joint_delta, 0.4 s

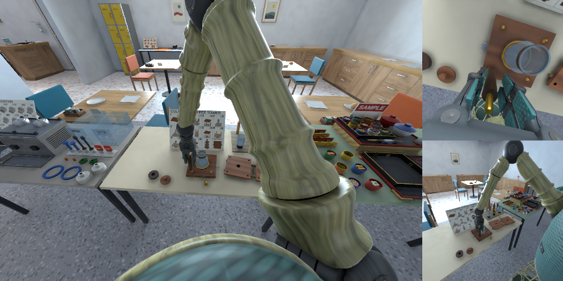R joints 134 0 5 112 -10 -23 45, 683 -180 140, 0 0 -100, -53 -85 0, 34. Torso joints 635. Base. Head -27 41. Camera 126 -39 772, 67 -34 -65, -45 -89 0

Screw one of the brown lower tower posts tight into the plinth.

R488584565501261468182500
